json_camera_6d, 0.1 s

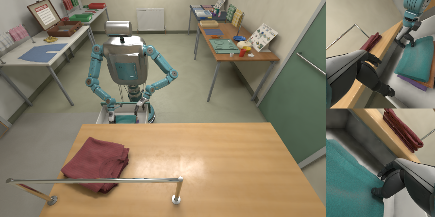R -455 153 1379, 0 76 65, 0 65 -76, 38, tips 16 20 124, 21 73 125, 4 74 125. L -210 26 1334, -14 82 55, 56 -39 73, 88, tips 15 5 124, 21 -99 126, 4 -98 126. Base. Camera 1793, -1 -70 -72
{"right": {"position": [-0.455, 0.153, 1.379], "rotation": [1.000, -0.003, -0.004, -0.001, 0.646, -0.763], "gripper": 0.038, "thumb": [0.016, 0.020, 0.124], "index": [0.021, 0.073, 0.125], "middle": [0.004, 0.074, 0.125]}, "left": {"position": [-0.210, 0.026, 1.334], "rotation": [-0.819, -0.408, 0.403, 0.556, -0.393, 0.732], "gripper": 0.088, "thumb": [0.015, 0.005, 0.124], "index": [0.021, -0.099, 0.126], "middle": [0.004, -0.098, 0.126]}, "base": [0.000, 0.000, 0.000]}

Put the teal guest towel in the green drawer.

{"right": {"position": [-0.455, 0.154, 1.378], "rotation": [1.000, -0.004, -0.004, -0.001, 0.645, -0.764], "gripper": 0.037, "thumb": [0.015, 0.022, 0.124], "index": [0.021, 0.073, 0.125], "middle": [0.004, 0.074, 0.125]}, "left": {"position": [-0.210, 0.027, 1.334], "rotation": [-0.819, -0.408, 0.403, 0.556, -0.393, 0.732], "gripper": 0.088, "thumb": [0.015, 0.005, 0.124], "index": [0.021, -0.099, 0.126], "middle": [0.004, -0.098, 0.126]}, "base": [0.000, 0.000, 0.000]}
